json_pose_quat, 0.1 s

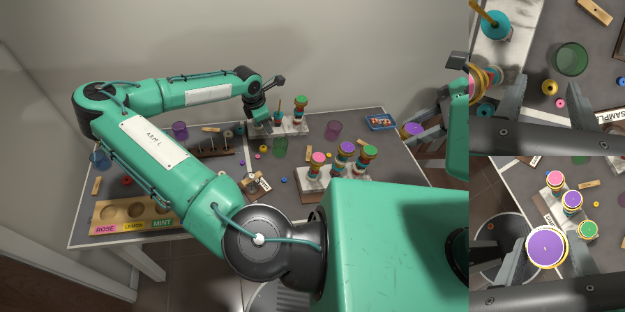R 370 -54 339, 7 49 -87, 99 -13 0, 46. L 554 261 126, 13 -33 -93, -93 -36 0, 46. Base. Camera -59 250 788, 57 13 -81, 15 -99 -4
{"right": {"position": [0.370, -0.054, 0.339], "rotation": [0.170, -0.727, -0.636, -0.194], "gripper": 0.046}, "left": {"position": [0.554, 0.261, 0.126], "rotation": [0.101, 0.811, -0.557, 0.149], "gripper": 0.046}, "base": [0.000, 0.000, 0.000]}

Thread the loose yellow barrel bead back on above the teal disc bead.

{"right": {"position": [0.369, -0.054, 0.339], "gripper": 0.033}, "left": {"position": [0.540, 0.267, 0.092], "rotation": [0.105, 0.815, -0.547, 0.156]}}
